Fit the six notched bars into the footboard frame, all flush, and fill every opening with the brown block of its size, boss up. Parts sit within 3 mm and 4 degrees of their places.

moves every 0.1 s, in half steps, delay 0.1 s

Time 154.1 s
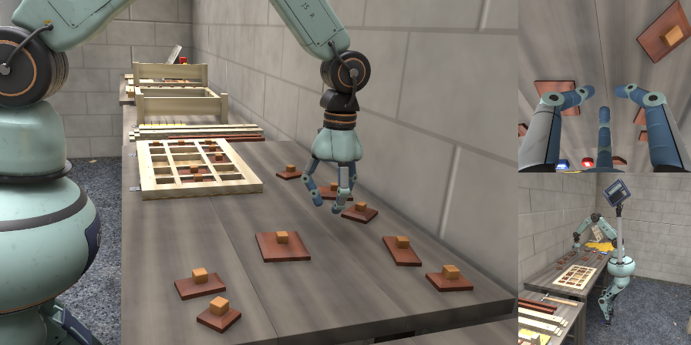C520 R543585441500600499595500469034t500475646i522512646m479512646e478462433

R577500426498474498500
R577500426500472498500
R579500425500472500500
R579500423500474500500
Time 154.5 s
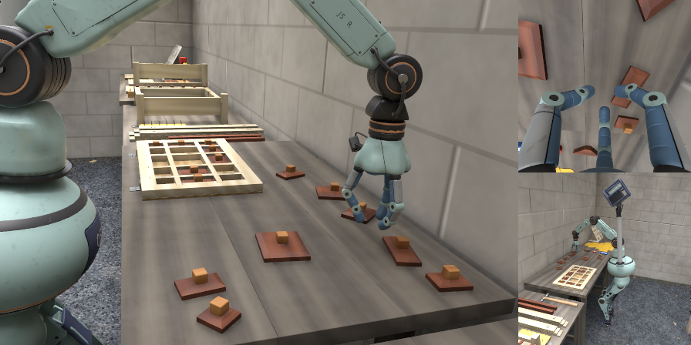C520 R558585427500600499599500487034t500475646i522512646m479512646e486472425

R579502425500474500500
R576500430500476500500
R569500436500478498500
R555500446500482498500
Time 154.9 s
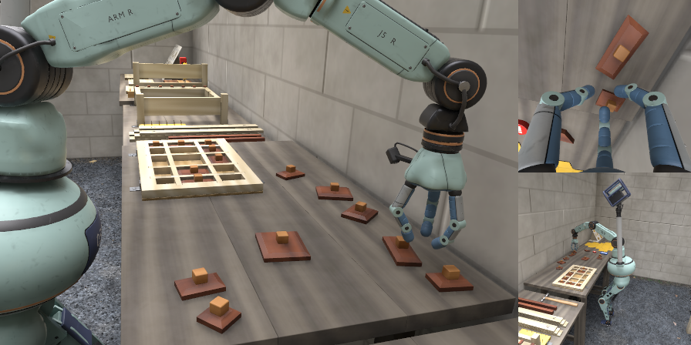C520 R575585411499600500600501506034t500475646i522512646m479512646e495488416

R539502462500486498500
R526502479500492498500
R513502491
hold
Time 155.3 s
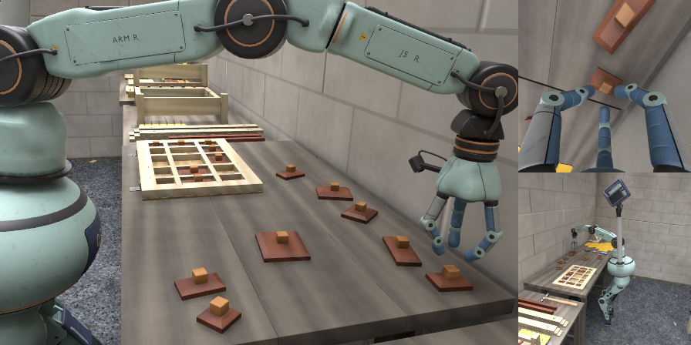C520 R584585402500600500599500517034t500475646i522512646m479512646e500504411

hold
hold
hold
R498522502
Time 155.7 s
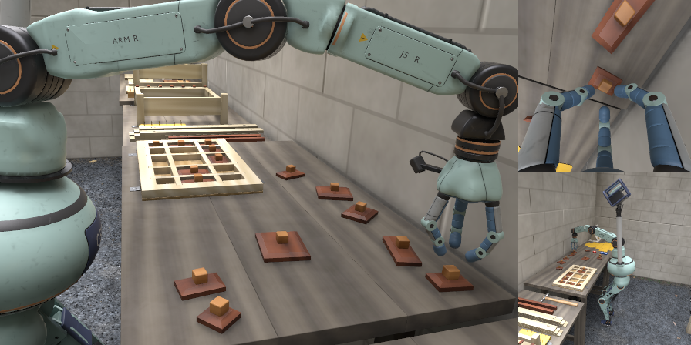C520 R584585402500600500599500517034t500475646i522512646m479512646e500504411

R496540503500498500500
R498544500
R500534500t500501500
R500524500t500505498i494497498m506497498
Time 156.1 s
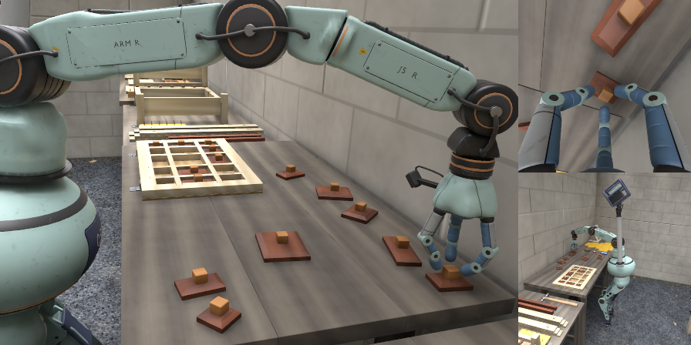C520 R584593402500600500598500518034t500475646i522512646m479512646e500507411

R500514500t500503500i498499500m502499500
R500508500t500506498i492496497m508496497
Rt500498501i502501501m498501501
Rt500504499i494497498m506496498
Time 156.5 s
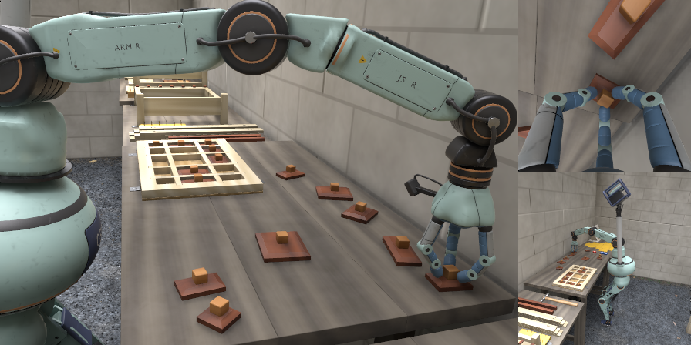C520 R584596402500600500598500518024t500480645i517510645m483510645e501509411

Rt500509497i488493495m512493495
Rt500517492i479488488m521488488
Rt500518490i475487483m525487483
Ri475488483
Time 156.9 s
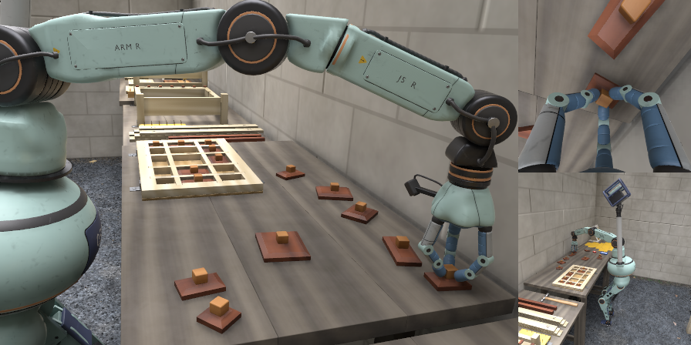C520 R584596402500600500598500518017t500484644i515507644m485507644e501509411

R500498500t500514492
R500490500m525490484
R500480500
R500462500i475489484
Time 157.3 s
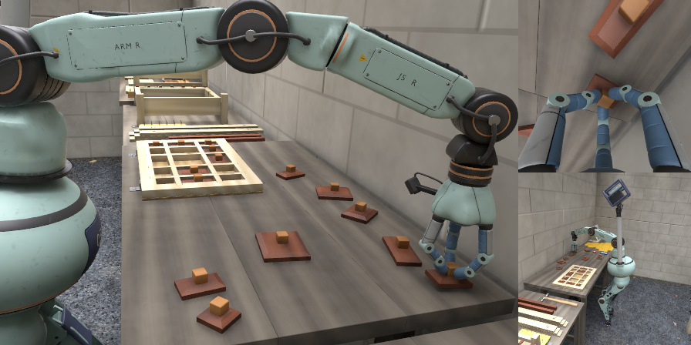C520 R584594402500600500598500518015t500486643i515506644m485505644e501509411

R500448500
R500442500
R498448500
R500468500m525491484
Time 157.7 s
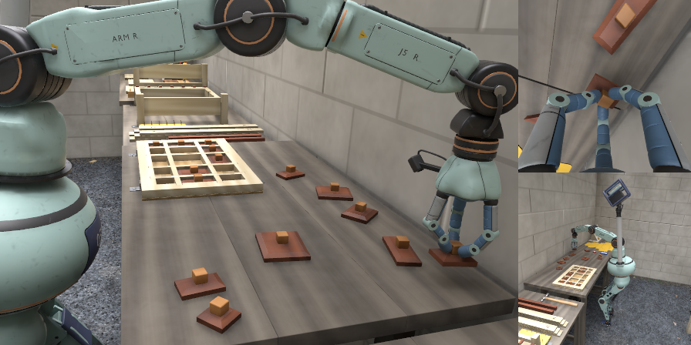C520 R584583402500600500598500518015t500486643i515506644m485505644e500503411

R500490500i474490483
hold
hold
R480500522t500513493m526492483
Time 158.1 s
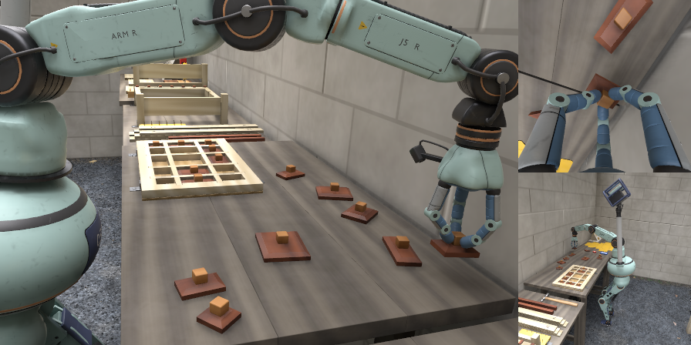C520 R584581402500600500598500518015t500486643i515507644m485506644e499501411

R458500547500498498500
R440498567
R431498575499496496500
R428500577499496496500
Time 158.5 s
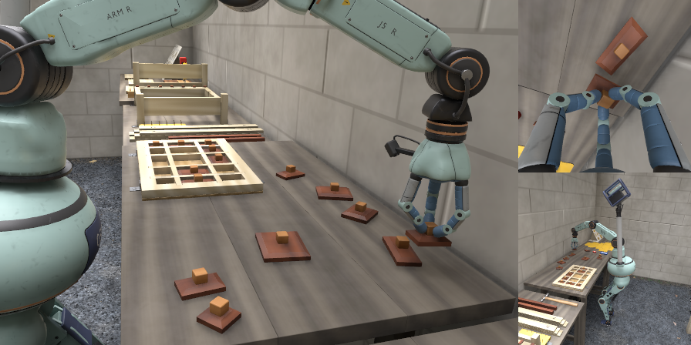C520 R576581411501600500598499519015t500486643i515507644m486506644e495487416

R426500578498496498500
R426500580498498498500i473491483m527492483
R428500579500498498500
R428500577500496498500
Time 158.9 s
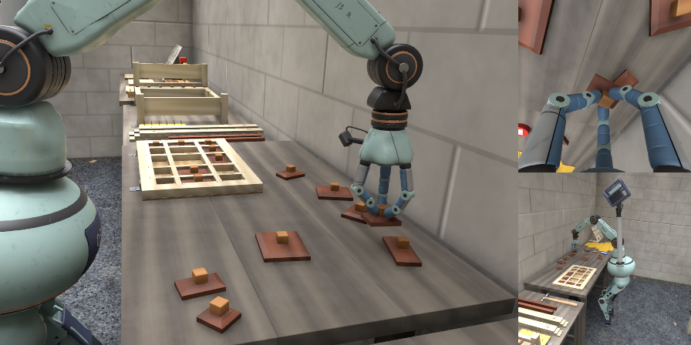C520 R560581428505600498598496521015t500486643i515507644m486506644e485470426

R428500577500496498500
R428500577500498498500t500511494i473490482
R428500579499498496500
R428500579499496496500
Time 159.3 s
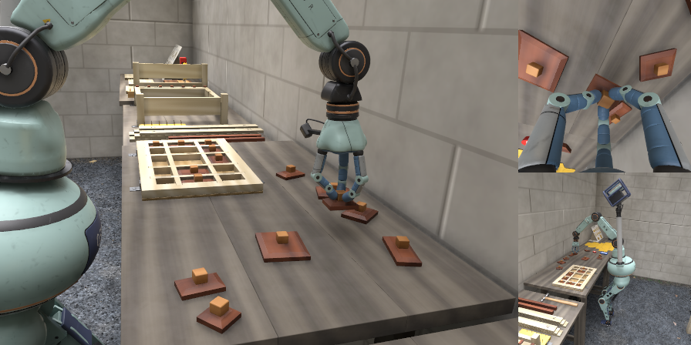C520 R544581444507600497597494523015t500487643i515507644m486506644e476460434

R430500577500496498500
R430500577500496498500
R428500577500498498500
R428500579500498498500i472490482m528492482
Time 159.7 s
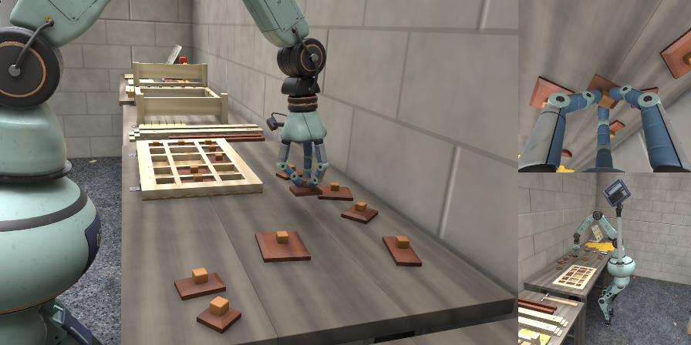C520 R528581461510599497596491526015t500486643i515507644m486506644e467454441

R430500579498496498500
R430500579497496496500
R428502577
R426500578500498498500t500510495i471491481
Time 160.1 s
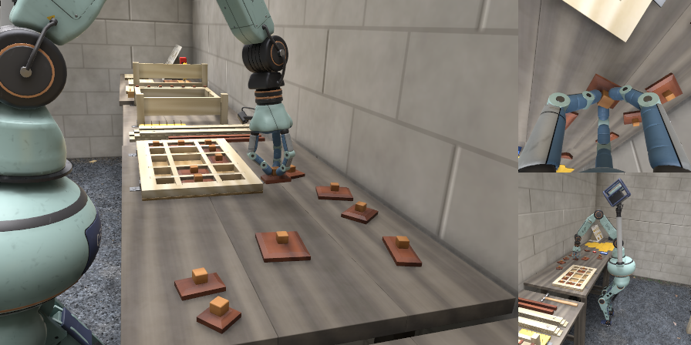C520 R510581480514599495595488529015t500486643i515507644m486506644e460451449

R430500577499496496500
R430500577
R433502574500498498500m529493481
R445510562500498498500t500510495
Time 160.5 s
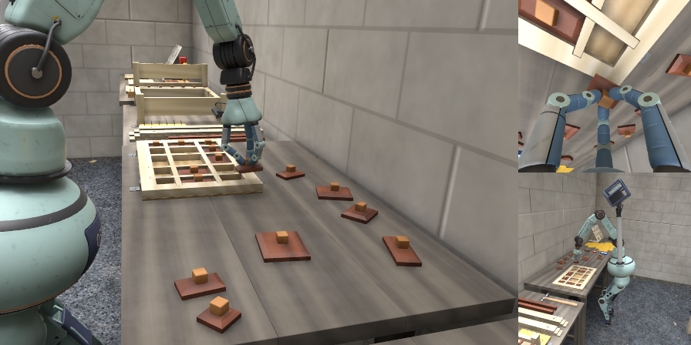C520 R495581496516599494594486531015t500486643i515507644m486506644e453450457

R456518547500496498500
R473526528i471491480
R488528513t500509495
R499518504
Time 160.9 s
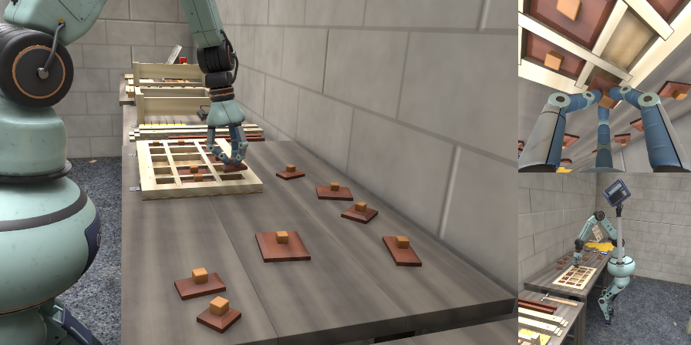C520 R486584505518598494593485532015t500486643i515507644m486506644e450452464

R500506502
hold
hold
Rt500509496
hold
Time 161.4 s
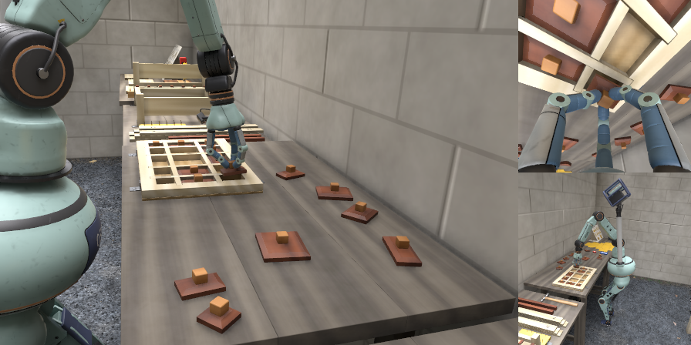C520 R486587505517598494593485532015t500486643i515507644m486506644e451454466

Rm530493480
Ri470491480
hold
R500508498t500508496i471492481m529493481
R498516498500502502500
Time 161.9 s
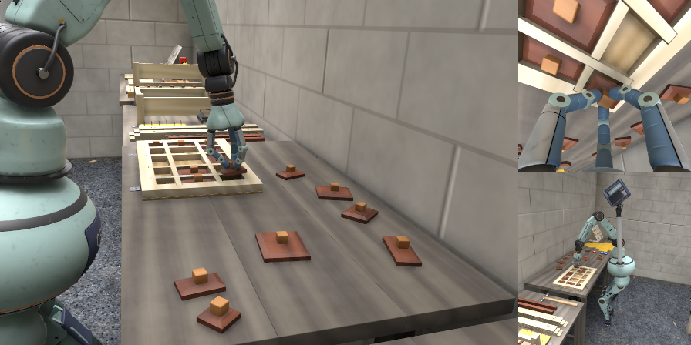C520 R486587505517598494593485532015t500486643i515507644m486506644e451454466

R494514501
R491508504i470491480m530493480
R494508501505500507500
R502510498509500513500i470492480m529494481
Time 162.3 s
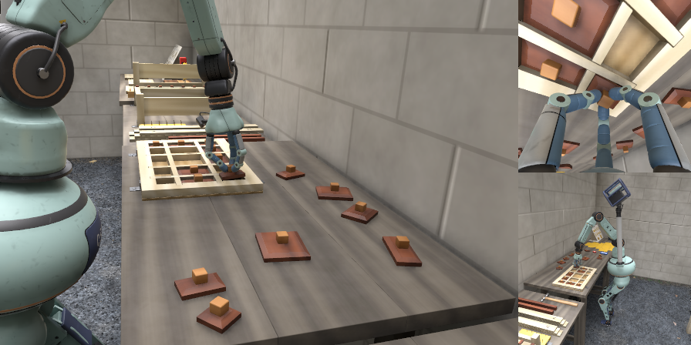C520 R485589505516598494594486532015t500486643i515507644m486506644e451455467

R507516496509500517500t500507496i471491481m529494482
R507518496512500518500i472492482m530493481
R506516497i471492481
R504514497503500504500
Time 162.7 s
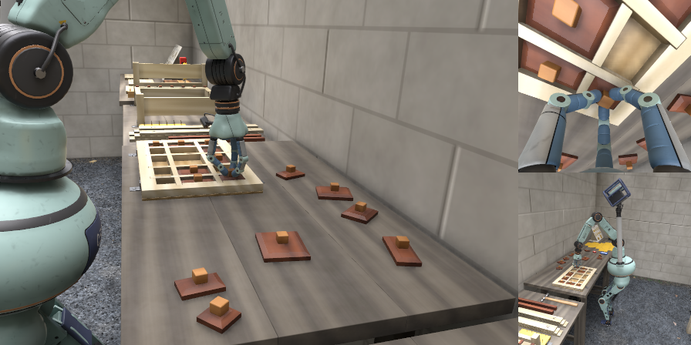C520 R486592505505600501595495531015t500487643i515508644m486507644e456457465

Rm530493480
Rt500507497
Rt500506497m530494481
hold
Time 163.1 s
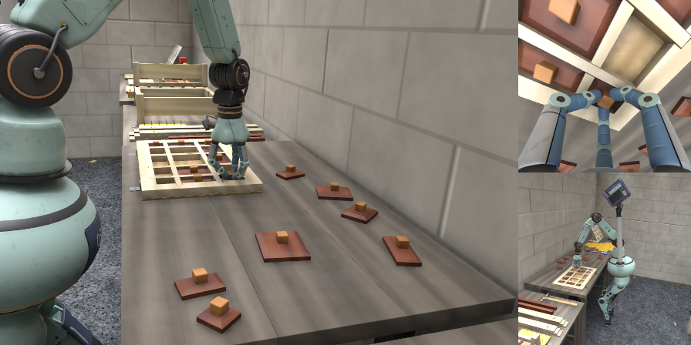C520 R486594505504600502595496531015t500487643i515508644m486507644e457458466

Rm530494480
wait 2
Rt500503499i485495492m515495492
Rt500501500i499500500m501500500
Rt500498500i501501500m499501500
R500502500m499501500
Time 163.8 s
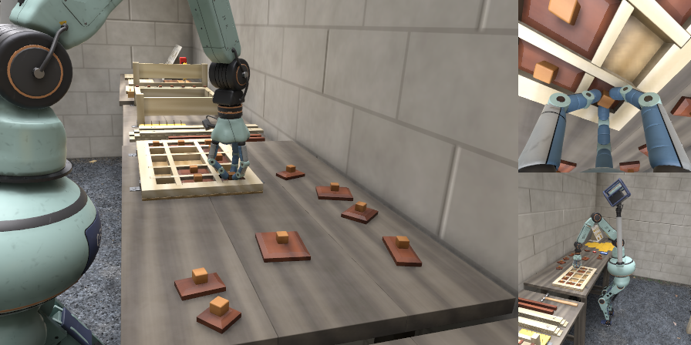C520 R486594505504600502595496531016t500486644i516508644m485507644e457458465

hold
hold
R502494500t500498500i502502500m497502500
R502480500m496503501
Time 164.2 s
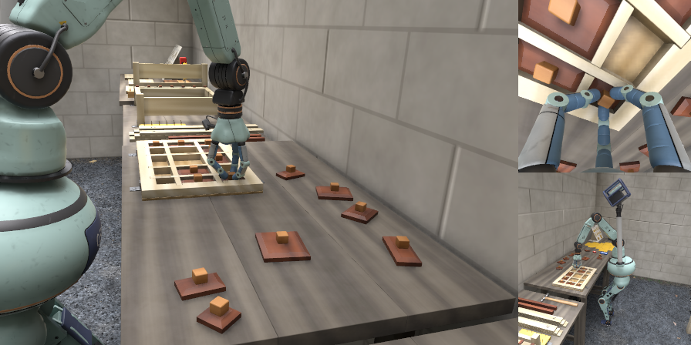C520 R486594505504600502595496531018t500484644i517508644m485507644e457458466

R504466497i501502500
R505458493t500498500
R522462477500502500500t500496501i501501501m498502501
R548478454498506502500t500494502i502502502m498502502
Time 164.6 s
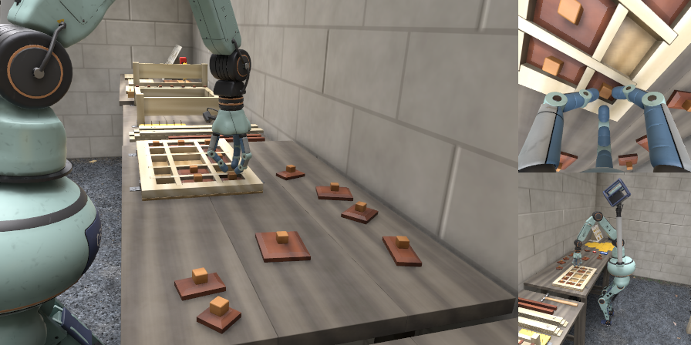C520 R487588504504600503595496531024t500482644i519510644m481510644e455454462

R569492437498508502500t500495502i503502502m498502502
R576498430500508500500m498502501
R576500428500508500500t500498501
R576500428498508500500
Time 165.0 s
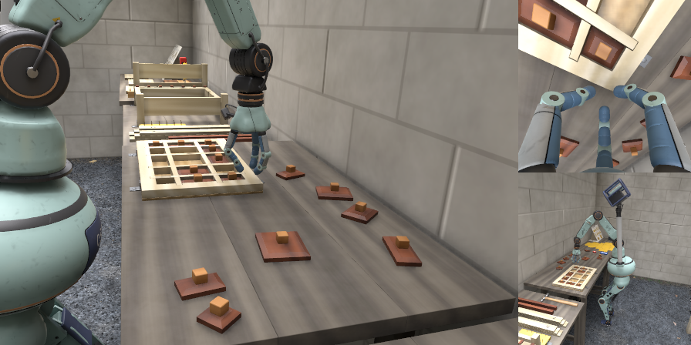C520 R500585492503600502597497526032t500476646i521512646m479512646e459453455

R576500428498508500500
R576500428498508500500
R576500428498508500500
R576502430500508500500
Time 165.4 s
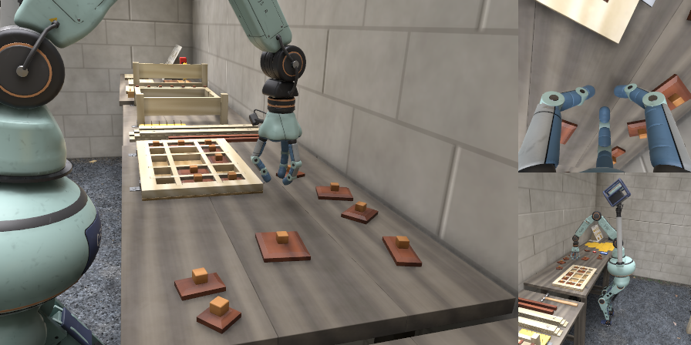C520 R517585477502600502598498520034t500475646i522512646m478513646e467456448

R576500430500508500500
R578500428498508500500
R578500428498508500500
R576500428498508500500
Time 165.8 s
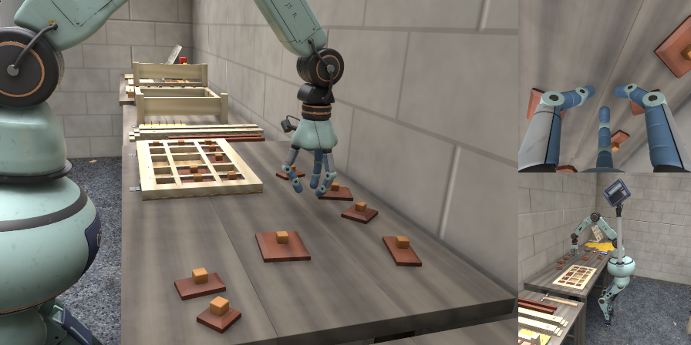C520 R534585462501600501599499514034t500475646i522512646m478513646e475461441

R576500428498508500500
R576500428498508498500
R576500428500508498500
R574500430500508500500
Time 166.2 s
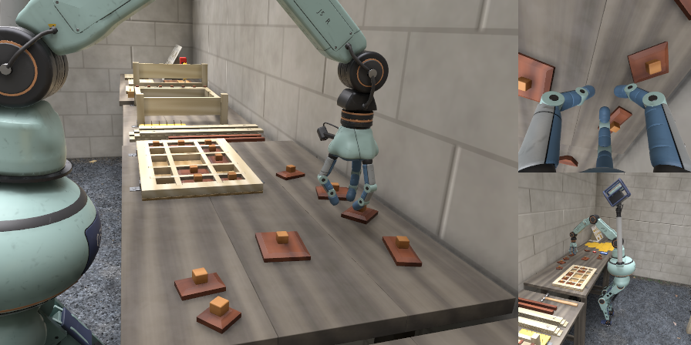C520 R551585446500600501600500508034t500475646i522512646m478513646e483469434

R571500435498506500500
R564500443498506500500
R550502453500506498500
R536504464500504498500
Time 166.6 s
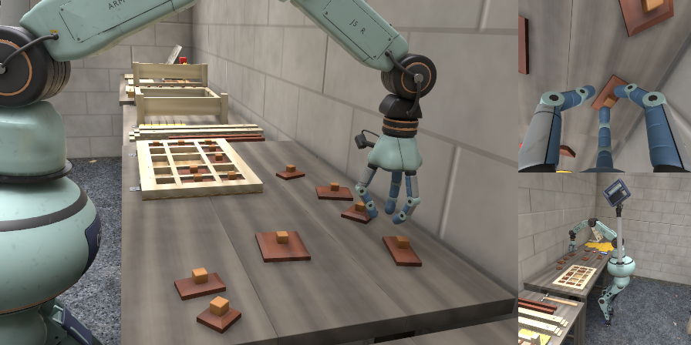C520 R566585432499600500600501503034t500475646i522512646m478513646e491480427

R522504477
R511502492
hold
hold
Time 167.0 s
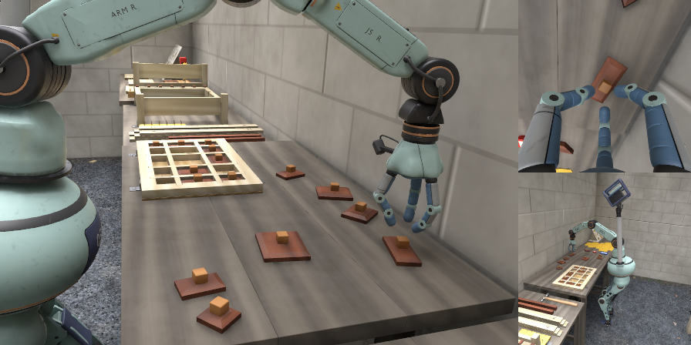C520 R572586427500600500600500501034t500475646i522512646m478513646e494485424

hold
hold
R498520500500502500500
R498538502
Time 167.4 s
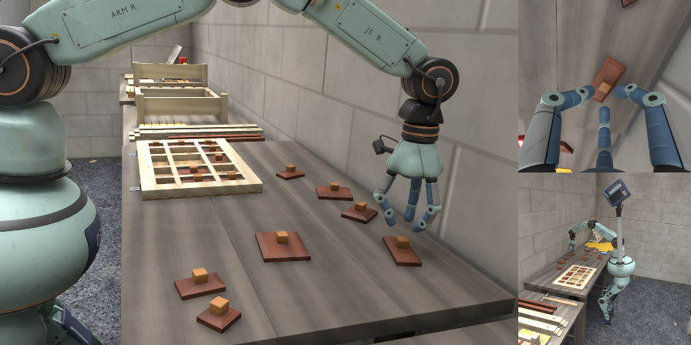C520 R572586427500600500600500501034t500475646i522512646m478513646e494485424

R498542502
R500534500
R500524500t500505499i494497498m506496498
R500516500t500502500i498499500m502499500
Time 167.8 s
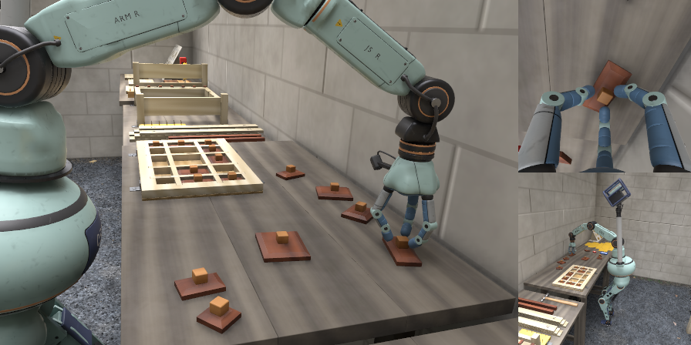C520 R572593427500600500600500501034t500475646i522512646m478513646e495489425

Rt500506498i492495497m508495497
Rt500499501i501501501m499501501
Rt500505499i495497498m506497498
Rt500511495i486493493m514492493
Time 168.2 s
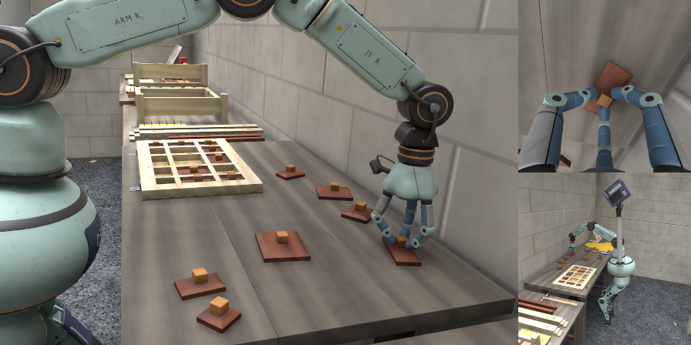C520 R572595427500600500600500501025t500479646i517510645m482510645e496490425

Rt500519490i476487485m524486485
Rt500518490i475487483m525487483
R500498500t500516491
R500492500m525489483
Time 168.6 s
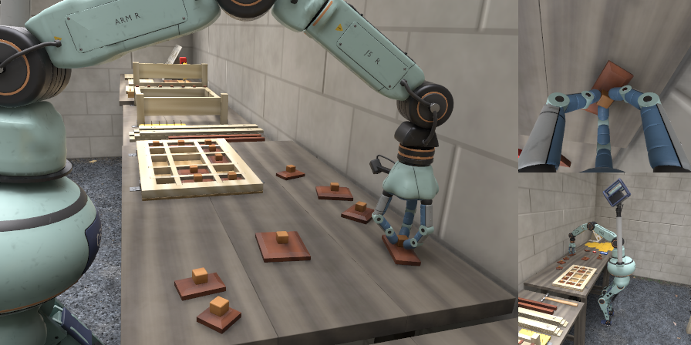C520 R572595427500600500600500501015t500486643i515507644m485506644e496490425

R500480500t500514492
R500462500
R498448500m525490484
R498444500
